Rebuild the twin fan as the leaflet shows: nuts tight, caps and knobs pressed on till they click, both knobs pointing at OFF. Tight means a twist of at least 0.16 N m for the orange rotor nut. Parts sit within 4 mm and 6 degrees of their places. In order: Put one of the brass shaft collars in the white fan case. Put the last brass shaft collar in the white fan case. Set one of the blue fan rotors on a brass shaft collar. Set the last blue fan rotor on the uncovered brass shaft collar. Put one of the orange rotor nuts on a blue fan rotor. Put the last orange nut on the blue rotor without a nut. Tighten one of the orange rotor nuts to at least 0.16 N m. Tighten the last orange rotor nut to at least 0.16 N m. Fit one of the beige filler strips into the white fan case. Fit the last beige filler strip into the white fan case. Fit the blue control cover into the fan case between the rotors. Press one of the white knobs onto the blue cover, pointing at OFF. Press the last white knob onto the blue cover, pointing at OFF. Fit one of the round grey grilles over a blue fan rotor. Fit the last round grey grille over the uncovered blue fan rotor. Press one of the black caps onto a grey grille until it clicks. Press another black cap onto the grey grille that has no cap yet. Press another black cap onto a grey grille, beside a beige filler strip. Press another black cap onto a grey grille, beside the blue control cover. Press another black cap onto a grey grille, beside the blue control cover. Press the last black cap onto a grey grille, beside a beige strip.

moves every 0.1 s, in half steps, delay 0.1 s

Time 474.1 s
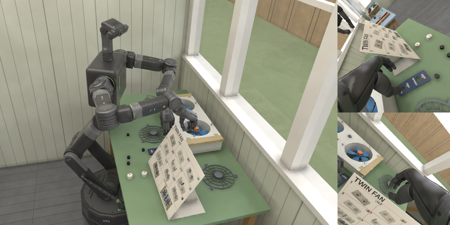C532 R532716565501600500592499539014t515532624i524561626m506561626r490540566l479539559e439675525 L506754613500600500473500596054t515488624i523419625m506419625r490460566l478461559e513699714

Lt500518500i495482500m499531471
Lt500520498i494484498m500530458
Li495488497m501515466
Lm501505481
Li498497499m501501492
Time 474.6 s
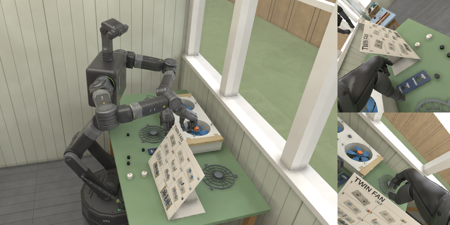C532 R532716565501600500592499539014t515532624i524561626m506561626r490540566l479539559e439675525 L506754613500600500473500596070t515510623i516396624m506455579r490460566l478461559e513699714

Lt500501500
R497498503500498500500t500499500i500502500m500502500 Lt500495501i500502500
R487500501500494500500t500493500i500507500m500507500 L499504503t500488501i500507502
R476506499500490500500t500488500i500512500m500512500 L499510503t500485500i500512501
R453516496500480500500t500488500i500511500m500511500 L499524503t500488496i500515498
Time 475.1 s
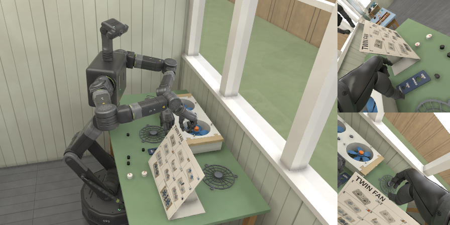C532 R531716565501600500591499542023t515528624i524566626m506566626r490540566l479539559e439675524 L506755613500600500473500596060t515503624i515399625m507456574r490460566l478461559e513699714

R432526494500470500500i500507500 L499536503t500492494i500512493
R413540489500460500500 L499552503t500496494i500506495
R399556486499454503500 L499564503500498500500t500498495i500503494
R394570486499452503500 L499576503t500497499i500503500e489544494
R397580487501452502500 L500584504t498499499i500501498e487546495
